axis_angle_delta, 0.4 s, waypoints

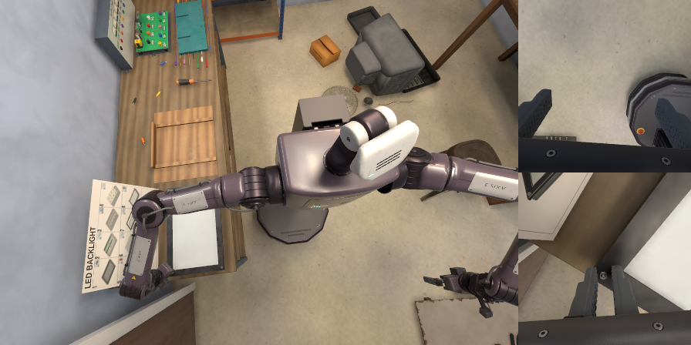R 306 -656 812, 0 0 -100, -64 77 0, 15. L 439 455 897, 0 0 -100, 0 -100 0, 110. Base. Camera 228 -206 1903, -29 0 -96, 12 99 -3

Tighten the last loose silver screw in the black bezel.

right position: 0.1 0.0 0.0; rotation: 0.00 0.00 1.00 33.7; gripper: 0.0
left position: 0.0 0.0 0.0
